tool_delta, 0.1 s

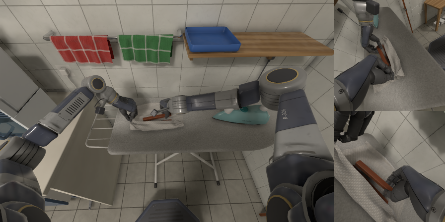R -10 581 460, -3 100 6, -39 -7 92, 13, tips 15 31 124, 21 60 125, 4 58 126, -13 55 122, -28 56 109. L -187 543 401, -10 99 -2, -98 -10 -16, 0, tips 15 -42 126, 22 -50 126, 6 -50 126, -13 -46 122, -28 -49 109. Base. Camera 1494, 0 77 64, 100 0 0

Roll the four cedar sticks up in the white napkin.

R501494499500500500487t498516495i500491497m501496498r500497498l500500500 L500500500t504466484i497519491m499509495r500499500l500500500 B500500500
